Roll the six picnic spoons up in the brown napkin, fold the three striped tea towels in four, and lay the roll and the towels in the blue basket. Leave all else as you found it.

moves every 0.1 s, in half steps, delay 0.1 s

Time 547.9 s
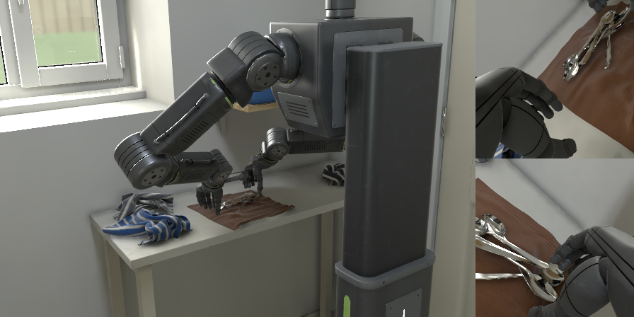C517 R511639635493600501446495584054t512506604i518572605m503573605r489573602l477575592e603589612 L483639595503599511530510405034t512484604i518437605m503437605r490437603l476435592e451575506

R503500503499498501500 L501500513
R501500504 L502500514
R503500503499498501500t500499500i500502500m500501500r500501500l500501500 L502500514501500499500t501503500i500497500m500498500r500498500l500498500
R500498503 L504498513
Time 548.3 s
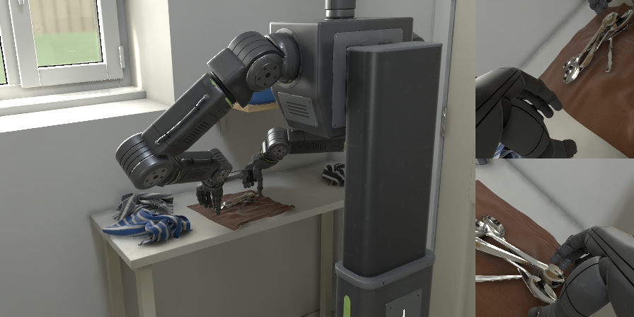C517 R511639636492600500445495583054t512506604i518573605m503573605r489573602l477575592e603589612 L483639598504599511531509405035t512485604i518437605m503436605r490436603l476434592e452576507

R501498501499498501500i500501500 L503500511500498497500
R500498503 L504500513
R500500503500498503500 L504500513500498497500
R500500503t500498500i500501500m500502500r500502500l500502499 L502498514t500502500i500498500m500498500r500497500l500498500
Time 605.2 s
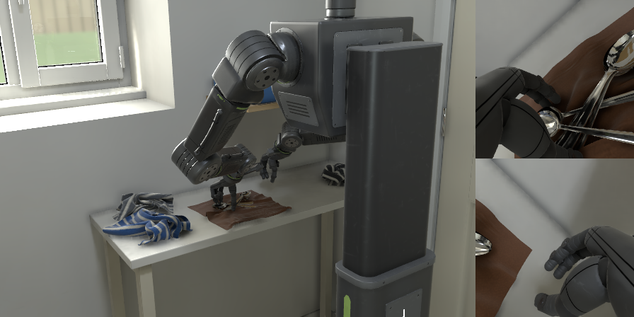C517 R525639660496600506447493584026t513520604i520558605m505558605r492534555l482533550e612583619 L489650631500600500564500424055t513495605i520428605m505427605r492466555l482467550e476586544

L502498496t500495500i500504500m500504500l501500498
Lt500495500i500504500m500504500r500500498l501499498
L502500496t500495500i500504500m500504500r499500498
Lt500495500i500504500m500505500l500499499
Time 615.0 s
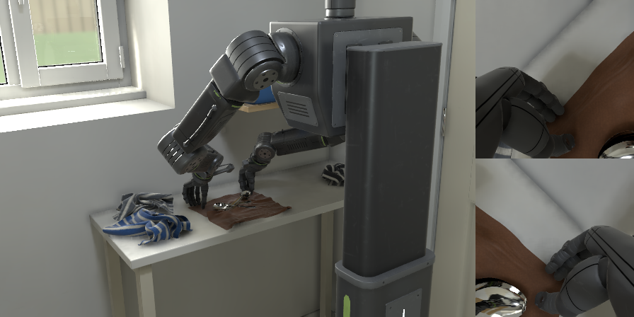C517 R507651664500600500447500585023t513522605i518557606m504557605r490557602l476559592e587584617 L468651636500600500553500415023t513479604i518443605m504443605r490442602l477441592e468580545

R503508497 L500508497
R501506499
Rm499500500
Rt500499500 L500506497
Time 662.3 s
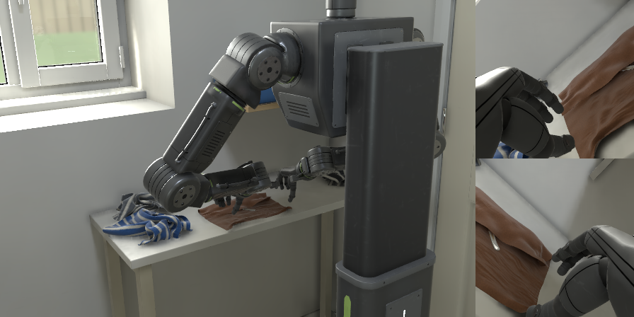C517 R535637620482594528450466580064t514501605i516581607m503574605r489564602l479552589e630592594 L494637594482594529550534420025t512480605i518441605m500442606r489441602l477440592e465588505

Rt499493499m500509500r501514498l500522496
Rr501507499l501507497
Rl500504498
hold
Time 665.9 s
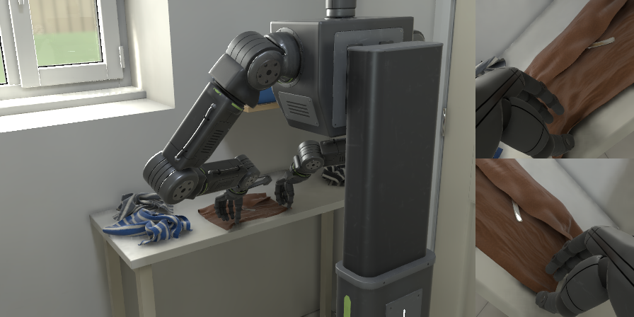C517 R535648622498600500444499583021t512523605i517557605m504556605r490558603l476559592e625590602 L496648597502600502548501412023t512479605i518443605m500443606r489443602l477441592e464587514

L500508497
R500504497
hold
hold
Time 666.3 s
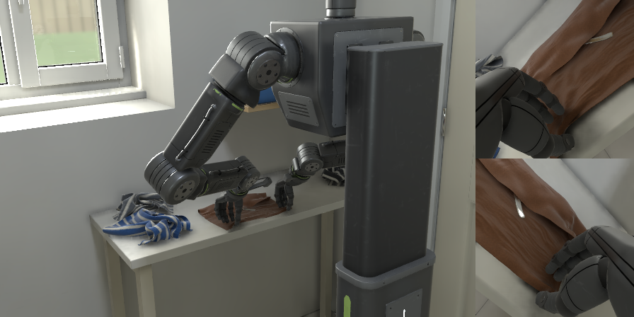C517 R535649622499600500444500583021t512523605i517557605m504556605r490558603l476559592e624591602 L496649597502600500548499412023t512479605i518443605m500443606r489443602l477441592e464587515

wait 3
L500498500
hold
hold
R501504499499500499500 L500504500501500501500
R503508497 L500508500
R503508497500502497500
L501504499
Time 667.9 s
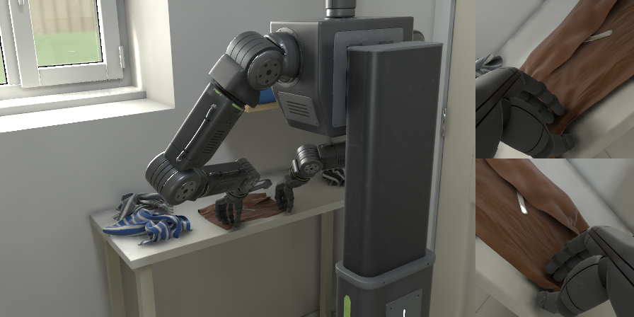C517 R536651621501600500444501583021t512523605i517557605m504556605r490558603l476559592e623591602 L495651597501600501548500412023t512479605i518443605m502443606r489443602l477441592e465588515

R501502499 L501502499
R501504499 L501504499m501501500
R500504497 L501506499
R500504497 L501506499m501500500
L501506499m501500500
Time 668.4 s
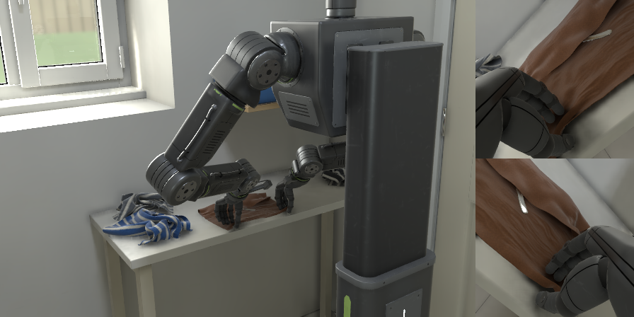C517 R536651621501600500444500583021t512523605i517557605m504556605r490558603l476559592e623591602 L495651597501600501548500412023t512479605i518443605m503444605r489443602l477441592e465588515

hold
R500504500i501500500 Lt501500500
Rt501499500m500501500 L499504499
Rt501503500i500498500m500498500r500496500l500497500 Lt501497500i500502500m500502500r500504500l500503500
R501502499t500505500i500496500m500496500r500494500l500495500 Lt501495500i500504500m500504500r500506500l500505500
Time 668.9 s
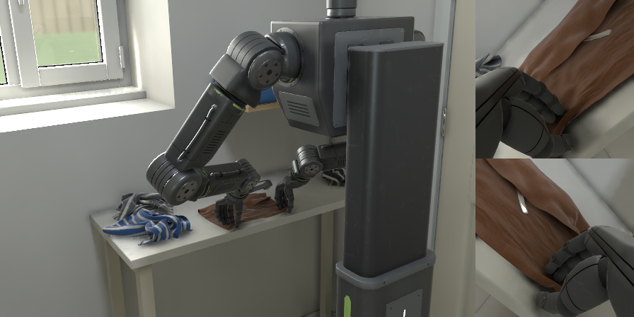C517 R536651621501600500444500583021t512522605i518556605m504556605r490557603l476559592e623591602 L495651597501600501548500412022t512479605i518443605m504444605r489443602l477441592e465588515

Rm500496500r500494500l500495500 Li500504500m500504500r500506500l500505500
Rt500506500i500496500m500495500r500494500l501494500 Lt500494500i500504500m500504500r500506500l500506500
Rt500506499i500496500m500495500r500494500l501494500 L500502500t500493499i500504500m500504500r500506500l500506500
Rt501506499i500496500m500495500r500494500l500494500 Lt500493499i500504500m500504500r500506500l500506500
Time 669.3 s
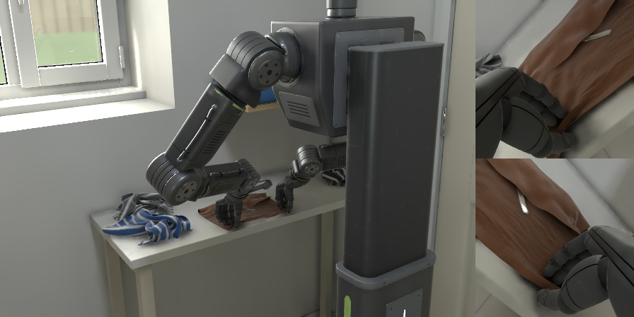C517 R536651621501600500444501583013t512526605i518552605m504551605r490550603l477552592e623591602 L496651597502600501548500412016t512477605i518448605m504449605r489451603l476448592e465588515

Rt501507499i500495500m500495500r500494499l500495500 Lt500492499i500505500m500504500r500506500l501506500
Ri500496500m500495500r500494499l500494500 L500504500i500505500m500505500r500506499l501506500
Rt500503500i500496500m500495500r500494500l500494500 Lt500495500i500505500r500506499l500506500
Rt500503500i500495500m500495500r500495500l500494500 Lt500496500i500505500m500504500r501505500l500506500
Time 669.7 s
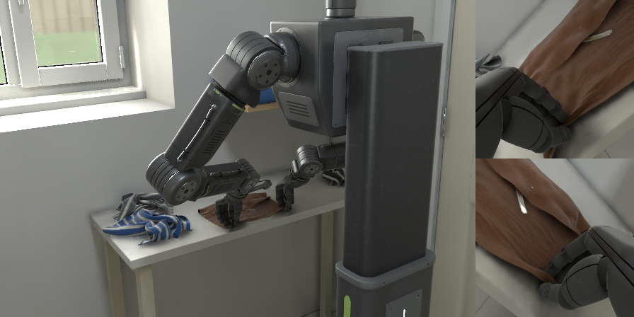C517 R535651622501600500444500583001t513532604i518546605m504545605r490542602l477545592e623591602 L495651598501600501548500412003t512470604i518454605m504454605r489458602l477455592e465588515

Rt500504500m500495500 Lt500495500i500505500m500504500
R501504499t500505500i500495499m500495500l501497500 Lt500494500i500505499m500505500
Ri500494499m500499500 L500504497t500495500i500502500m500505500
Rt500503499m500499499 L500504497t501491497i499506498m500502499
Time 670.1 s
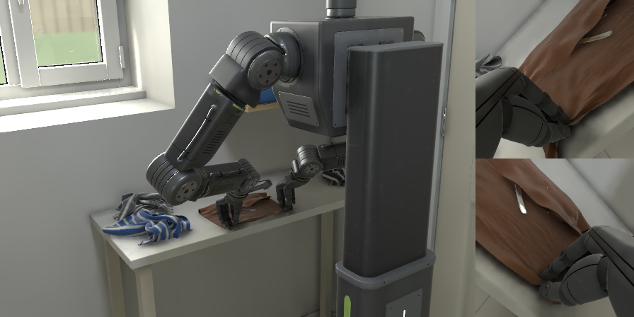C517 R535651622500600500444500583000t512532605i518543606m503541606r490538602l477540592e623591602 L495651597501600501548500412000t512468606i518457606m504458606r490462603l477460592e465588515

Rt502518493i499491496m500495497 Lt503476490i498514494m500506497
R501504499t504531484i498484492m501490495 L500504497t505464479i497521489m501510494
R501502499t506540475i497480489m501487493 Lt506460475i497524487m501511493
R501502499t506539476m502488494 Lt506461476m502510494
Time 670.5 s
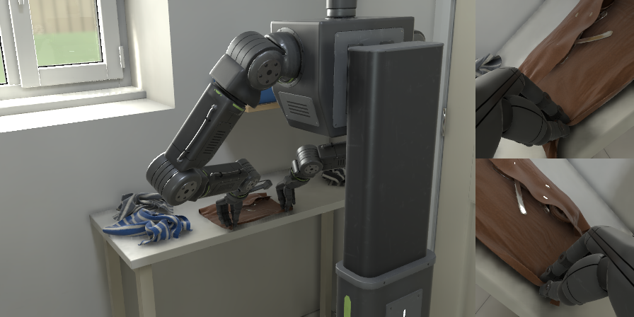C517 R535651621501600500444501583000t512533605i518541605m502540605r490538602l477540592e623591602 L496651597501600501548500412000t512466605i518457606m502460605r490462602l477460592e465588515

hold
R501504499
hold
L500504497
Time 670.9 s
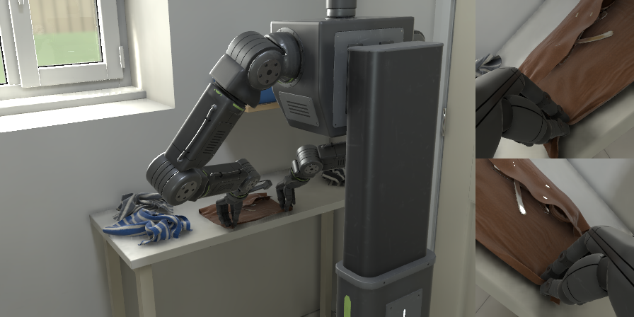C517 R535651621501600500444500583000t512534605i518542605m503540605r490538602l477540592e623591602 L495651597501600501548500412000t513465605i518456606m502460605r490462602l477460592e465588515

R501502499
hold
hold
hold
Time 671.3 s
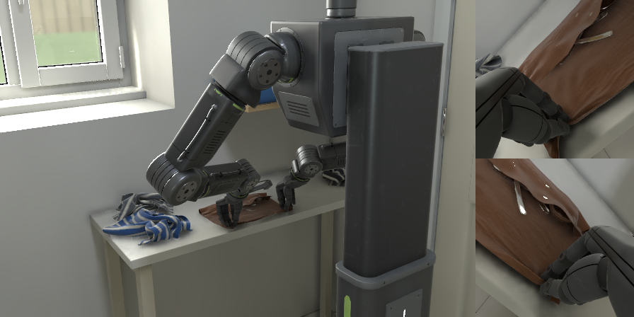C517 R535651621501600500444500583000t512534605i518542605m503540605r490538602l477540592e623591602 L496651597501600501548500412000t513465605i518456606m502460605r490462602l477460592e465588515

hold
hold
hold
hold
R501494499504500504500 L499494499506498503500
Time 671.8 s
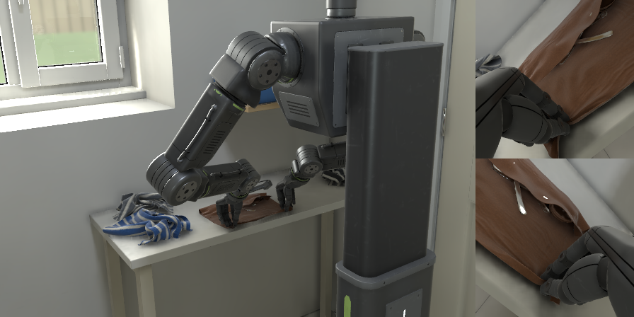C517 R535651622501600500444500583000t512534605i518542605m503540605r490538602l477540592e623591602 L496651597501600501548500412000t513465605i518456606m502460605r490462602l477460592e465588515

R500484500510500507500 L499486499508498506500
R500476500512498510500 L499476499513498507500
R500472500515498510500 L500472500514500509500
R499472501514498509500 L499472501513500507500
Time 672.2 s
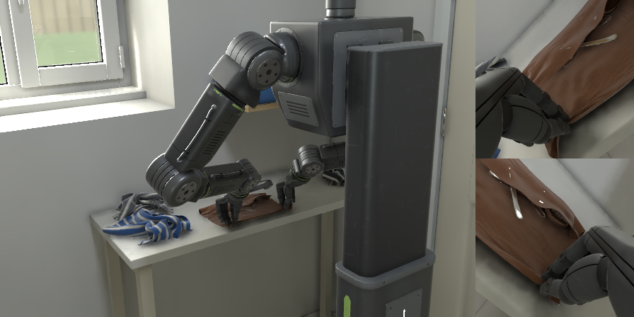C517 R535649622497600504444495583000t513534605i518542605m503540606r490538602l477540592e624591601 L495649598499600505549505413000t513465605i518456606m502460605r490462602l477460592e465588513

R497474506513500507500 L497474503511500506500
R496476507510500507500 L494476505511500506500
R496476507510500507500 L496476507511500506500
R496476507508500506500 L496476507511500506500
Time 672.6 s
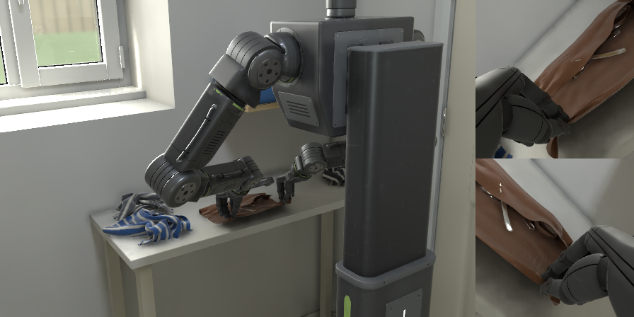C517 R534644623492599511444486582000t513534605i518542605m503540606r490538602l477540592e626591600 L494645598495599512549513414000t513465605i518456606m502461605r490462602l477460592e465588512

R496476507508500506500 L496476507510500505500
R494476508508500506500 L494476508508500506500
R494478511507500504500 L494478511507500504500
R493478513507500504500 L493478513506500503500
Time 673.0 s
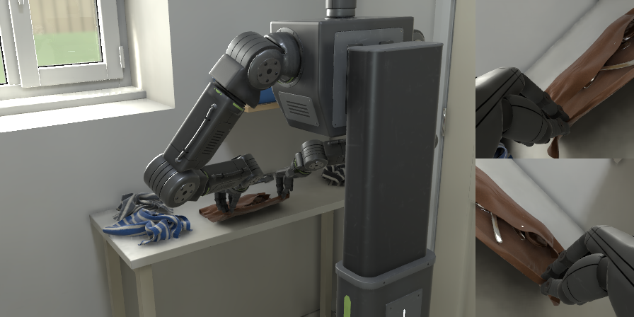C517 R533640625489598516445480581000t513534605i518542605m503540606r490538602l477540592e627591600 L493641600492598518548520415000t513465605i518456606m502461605r490462602l477460592e465588511

R493480513 L492480515506500503500
R491480514506500503500 L491480514506500503500
R491480514 L491480514
R490480515506500503500 L491480514504500502500e490492512
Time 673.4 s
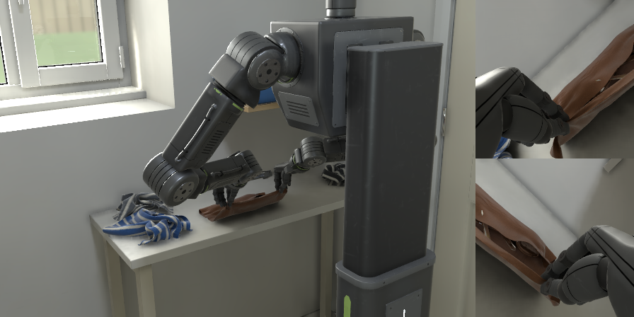C517 R532637627487597519445477580000t513534605i518542605m503540606r490538602l477540592e626590601 L492637603490597521548523415000t514465605i518456606m502461605r490462602l477460592e464587512

R491480517 L490482515
R490484518e490496518 L490484518
R490486518 L490484518
R490486518497500500500 L488486519
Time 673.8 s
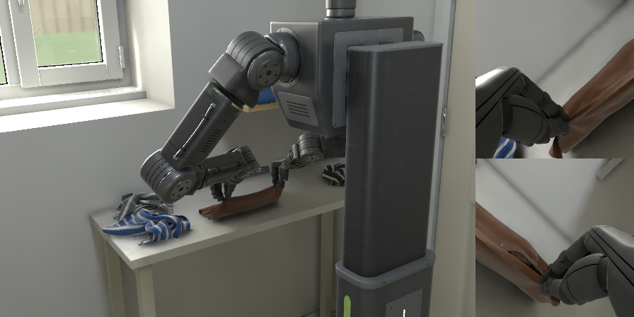C517 R530634630485597521445474580000t513535605i518542605m503540606r490538602l477540592e625590603 L490634606489597523547525416000t514465605i518456606m502461605r490462602l477460592e463586514

R488486519 L488486519
R488486519 L488488519499500499500
R488488519499500499500 L488488519
R488490519497500497500 L487490521496500498500
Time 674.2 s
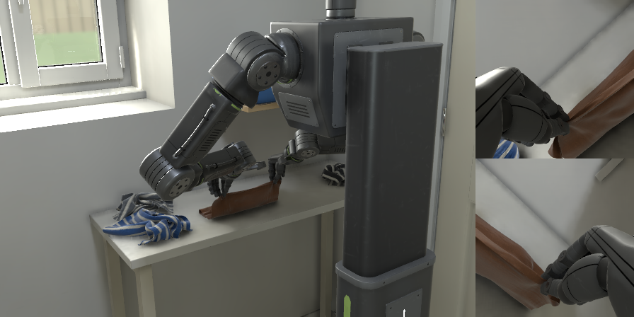C517 R528632634486597520446475580000t513534605i518542605m503540606r490538602l477540592e623589606 L488632609489597522548525416000t514465605i518456606m502461605r490462602l477460592e462585516

R487492521496500496500 L487492521494500497500
R485494522494500497500 L487494521494500497500
R485494522494500497500 L485494522494500497500
R485494522494500497500 L485496522494500497500
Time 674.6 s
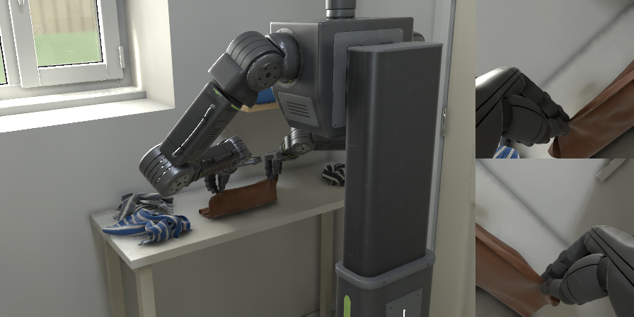C517 R525630638488598518445478581000t513535605i518542605m503540606r490538602l477540592e620589608 L485631613491598520548522415000t514465605i518456606m502461605r490462602l477460592e461584520

R487496521494500497500 L487496521494500497500
R491496514 L491496514
R497498506499500499500
hold
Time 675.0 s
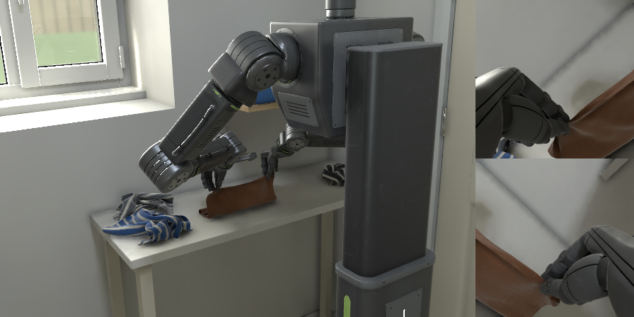C517 R523630641489598515445482581000t513535605i518542605m503540606r490538602l477540592e617588610 L483630617493598516548518414000t514465605i518456606m502461605r490462602l477460592e460583523

R501498499 L501498499500500500500
hold
hold
R497500506 L497500506
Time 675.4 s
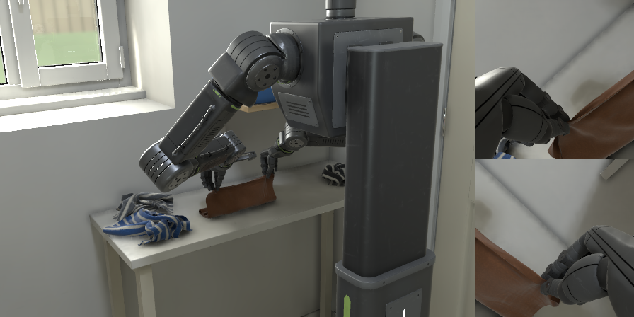C517 R523630641490598515445482581000t513535605i518542605m503540606r490538602l477540592e616588611 L483630617493598516548518414000t514465605i518456606m502461605r490462602l477460592e460583523

R493500513 L493502513
R490500518 L488502517500502500500
R490502521 L488502519
R490502521499502499500 L488502519e497490520
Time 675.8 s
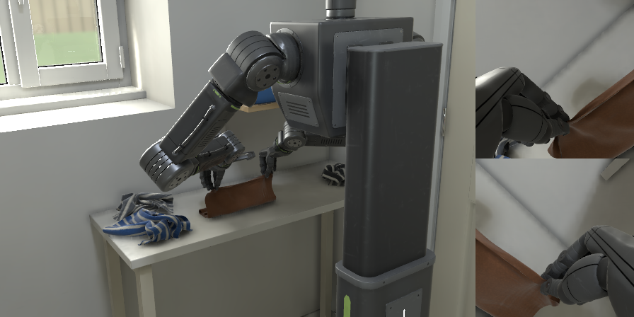C517 R522630643490598514445482581000t513535605i518542605m503540606r490538602l477540592e615588611 L482630619493598516548518414000t514465605i518456606m502461605r490462602l477460592e461583524

R488502519 L490502518e497492520
R488502519 L490504518499500499500e499494520
R490506518 L490506518
R490508518500500500500 L488508517497500500500
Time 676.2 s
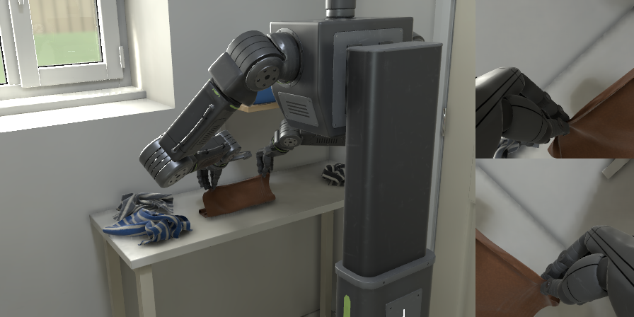C517 R519631647491599514445483582000t513535605i518542605m503540606r490538602l477540592e612588612 L480631623493599516548517414000t514465605i518456606m502461605r490462602l477460592e460582527

R491512517499500499500 L490512515497500500500
R491512517 L490514515
R492514515499500499500 L490514515499500499500
R490514515499500499500 L491514514499500499500
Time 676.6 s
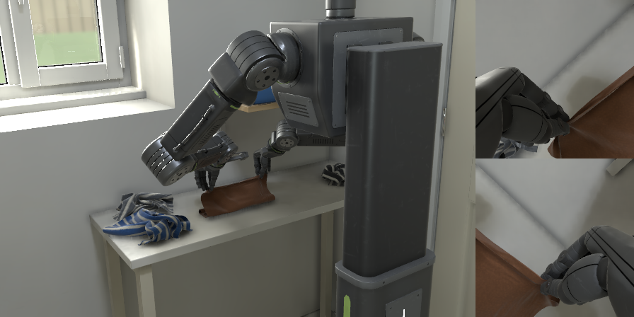C517 R518633650491599513445484582000t513535605i518542605m503540606r490538602l477540592e609588613 L478633626494599514548515413000t514465605i518456606m502461605r490462602l477460592e461582530

R490514515499500499500 L491514514499500499500
R491516514497500497500 L491516514496500498500
R493516513494500497500e483492511 L491516514496500498500
R494518511494500497500 L493518513494500497500
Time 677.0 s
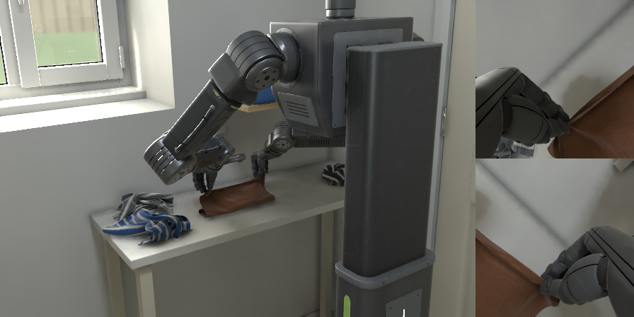C517 R516636653492599512445486582000t513535605i518542605m503540606r490538602l477540592e606587614 L476636628495599513548514413000t514465605i518456606m502461605r490462602l477460592e462582532

R494518511494500497500 L493518510494500497500
R495520510493500496500 L494520508493500496500
R495520510493500496500 L495520510493500496500
R494520508493500496500 L494520508493500496500
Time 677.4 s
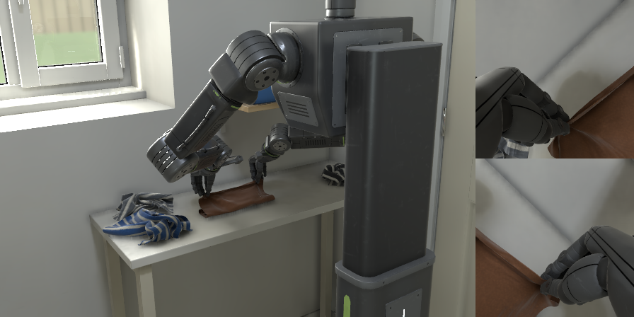C517 R515639655495600508445490583000t513535605i518542606m503540606r490538602l477540592e603587615 L474640631497600509548510413000t514465605i518456606m502461605r490462602l477460592e463582535

R494520508493500496500 L494520508493500496500
R497522506493500496500 L497520506493500496500
R498522504493500496500 L498522504492500497500
R499522501493500496500 L499524501493500498500
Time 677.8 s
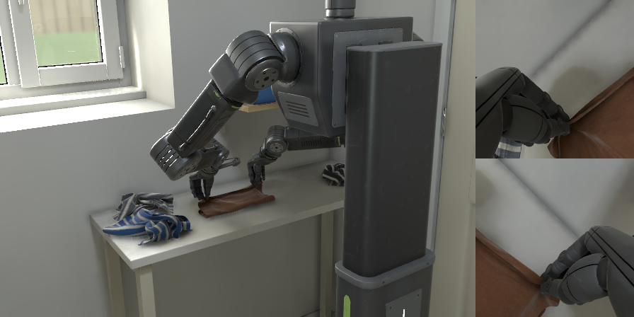C517 R513643657497600504444496583000t513535605i518542606m503540606r490538602l477540592e600586616 L474644632500600505548504412000t514465605i518456606m502461605r490462602l477460592e465582538

R499520501496500496500 L500522500494500497500
R500514500497500497500 L500516500496500498500
hold
hold
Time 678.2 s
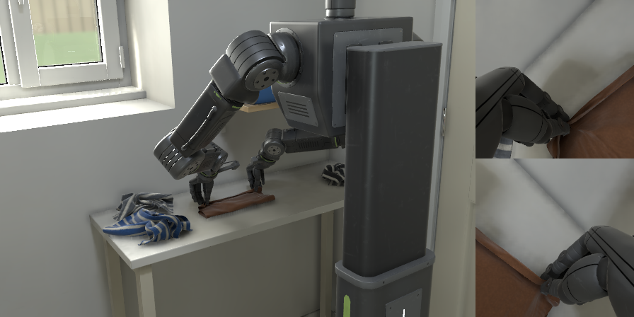C517 R513647657500600500444500583000t513535605i518542606m503540606r490538602l477540592e597586616 L473648633501600501548500412000t514464605i518456606m502461605r490462602l477460592e466582541

hold
hold
R503504497 L502502496
R502510496501500501500 L502506496503500500500
R502514496 L503510494
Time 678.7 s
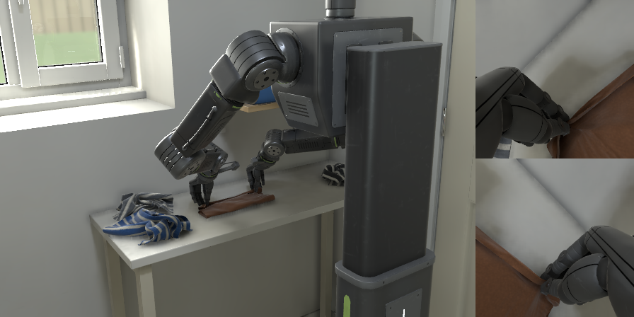C517 R513648657500600500444500583000t513535605i518542606m503540606r490538602l477540592e597586616 L473648632501600500548500412000t514464605i518456606m502461605r490462602l477460592e466582541

R502514496 L503510494504500502500
R502510496501500501500 L502506496
R503504497
hold
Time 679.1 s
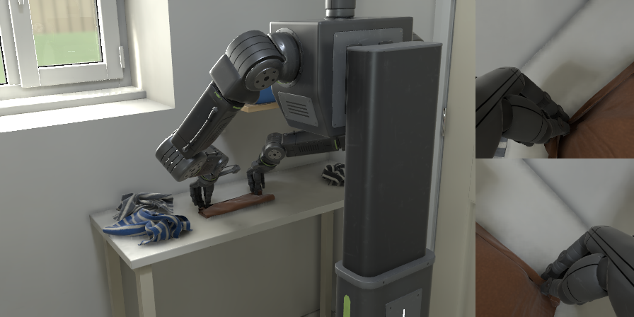C517 R513650657499600501444499583000t513535605i518542606m503540606r490538602l477540592e597587615 L473650632501600502548502412000t514464605i518456606m502461605r490462602l477460592e467583540

hold
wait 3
Rt505533481i498482491m501491494r500502500l499502500 Lt504467481i497522489m502507496r499498500l500498500
Rt502516492i499494496m500501497r499507501l499506500 Lt501484492i499507497m501498499r499494500l499493500
Rt501497499i500507500m500510499r499512500l498515501 Lt499504498i499495499m500489500r499485502l499488500
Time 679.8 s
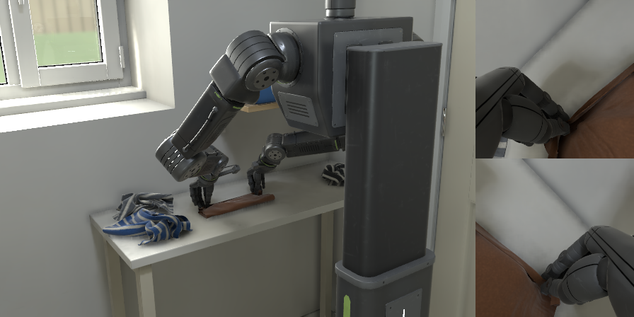C517 R513650657499600501444499583000t512535605i518543606m503540605r490539602l477540592e597587614 L473650632501600502548502412000t514464605i518456606m504460605r490461602l477459592e467583540

Rt500490500i500512501m501511500r500510500l499513500 Lt499510500i499490500m500489500r500489500l499486500
Rt500487501i499510500m501511501r501507499l500508500 Lt499513500i499490499m500488501l501491500
Rt500491501i500506500m500506501r501505500l501504499 Lt499509501i500494499m500494501r501496499
Rt500497500i500501499m500502500l501502499 Lt500503500i500500499m500498500
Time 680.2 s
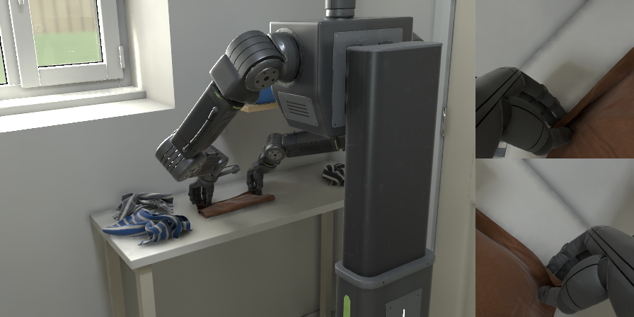C517 R514650657499600501444499583014t512526604i517554606m504553605r490551602l476554592e597587614 L473650632501600502548502412015t513474604i518446606m504447605r489449602l476446592e467583540

Ri500499500
Ri500499500 Lm500501500
Lt500495499m500501500r500504500l500504500
Lt501489497i500503499m500502499
Lt502483495i500506498m500504499
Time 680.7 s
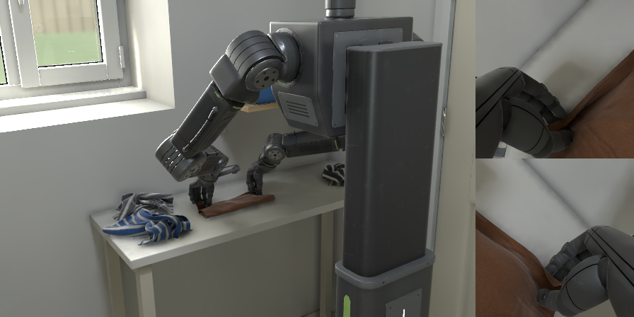C517 R514650657499600501444499583016t513525604i518553606m504554605r490553602l476555591e597587614 L473650632501600502548502412014t513474604i518447605m503447605r490447603l477446592e467583540

Lt500504501i500499500m500499500r500497500l500497500
Li500497501m500498501
hold
Li500499501
